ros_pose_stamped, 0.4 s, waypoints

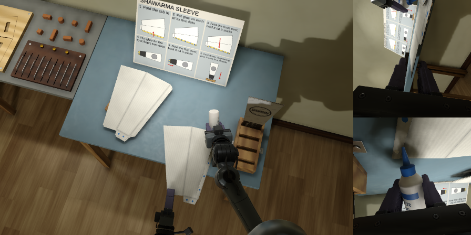R 638 -58 839, 72 5 -70, -7 100 0, 39. L 396 119 782, 99 -17 0, 0 0 -100, 26. Base. Camera 214 98 2091, 35 -1 -94, -3 -100 0
right_pose: {position: {x: 0.6383, y: -0.0576, z: 0.8389}, orientation: {x: -0.031, y: 0.920, z: 0.014, w: 0.390}}
right_gripper: {position: 0.0389}
left_pose: {position: {x: 0.3957, y: 0.1190, z: 0.7821}, orientation: {x: -0.455, y: 0.539, z: -0.541, w: 0.458}}
left_gripper: {position: 0.0256}
base: {forward: 0.0000, left: 0.0000, turn_left: 0.000}

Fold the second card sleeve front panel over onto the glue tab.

right_pose: {position: {x: 0.6103, y: -0.0497, z: 0.8314}, orientation: {x: -0.031, y: 0.920, z: 0.014, w: 0.390}}
right_gripper: {position: 0.0010}
left_pose: {position: {x: 0.3939, y: 0.1191, z: 0.7815}, orientation: {x: -0.456, y: 0.539, z: -0.541, w: 0.457}}
